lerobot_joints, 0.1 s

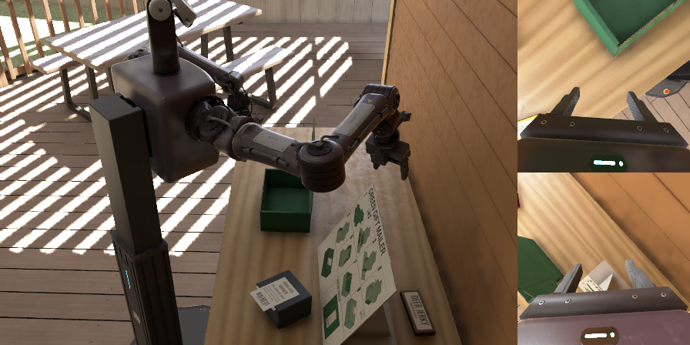R joints 130 84 -121 105 -75 2 101, 498 -425 1119, 37 7 -93, 19 -98 0, 78. L joints 89 51 -117 104 -47 0 54, 460 175 903, 7 -28 -96, -100 -8 -5, 85. Torso joints 820. Base. Camera -539 -1164 1950, 50 66 -56, 78 -62 -2
{"right_j1.pos": 130.1, "right_j2.pos": 83.5, "right_j3.pos": -121.2, "right_j4.pos": 104.9, "right_j5.pos": -75.2, "right_j6.pos": 2.2, "right_j7.pos": 100.7, "right_grip.pos": 71, "left_j1.pos": 89.1, "left_j2.pos": 51.3, "left_j3.pos": -117.4, "left_j4.pos": 103.6, "left_j5.pos": -47.4, "left_j6.pos": 0.0, "left_j7.pos": 54.0, "left_grip.pos": 77, "t1.pos": 820.0, "forward.pos": 0.0, "left.pos": 0.0, "turn_left.pos": 0.0}

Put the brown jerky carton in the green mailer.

{"right_j1.pos": 127.6, "right_j2.pos": 87.9, "right_j3.pos": -121.2, "right_j4.pos": 97.0, "right_j5.pos": -72.0, "right_j6.pos": 5.6, "right_j7.pos": 82.5, "right_grip.pos": 71, "left_j1.pos": 89.1, "left_j2.pos": 51.3, "left_j3.pos": -117.4, "left_j4.pos": 103.6, "left_j5.pos": -47.4, "left_j6.pos": 0.0, "left_j7.pos": 54.0, "left_grip.pos": 77, "t1.pos": 820.0, "forward.pos": 0.1, "left.pos": 0.1, "turn_left.pos": 0.0}
